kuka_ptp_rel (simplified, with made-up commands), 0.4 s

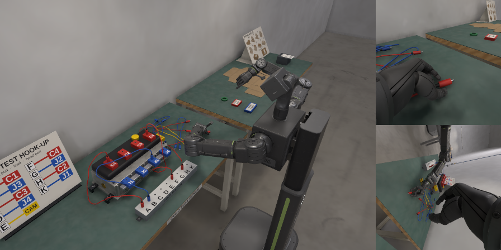R joints 87 91 -69 103 137 -70 -94, 448 -362 279, 55 19 -81, -10 98 16, 15, tips 13 20 105, 13 58 105, 6 36 62, -8 34 56, -18 32 50. L joints 77 16 -103 81 66 -21 69, 532 -130 12, -25 -57 -78, -92 40 0, 14, tips 13 -21 104, 13 -59 105, 5 -36 62, -8 -33 56, -18 -33 50. Torso joints 657. Base. Camera -247 1167 1137, 48 -66 -58, -81 -59 1

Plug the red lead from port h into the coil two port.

R: PTP_REL {A1 -0.03, A2 -0.09, A3 -0.03, A4 -0.18, A5 0.01, A6 -0.05, A7 -0.08}
R: GRIP(14.0)
L: PTP_REL {A1 0.00, A2 -0.11, A3 -0.03, A4 -0.19, A5 0.23, A6 0.03, A7 -0.19}
L: GRIP(2.2)
L: SET_thumb({thumb_x 1.4, thumb_y -10.6, thumb_z -2.0})
L: SET_index({index_x 0.9, index_y 11.3, index_z -2.1})
L: SET_middle({middle_x 0.1, middle_y 0.1, middle_z -1.8})
L: SET_ring({ring_x 0.0, ring_y -0.1, ring_z -2.0})
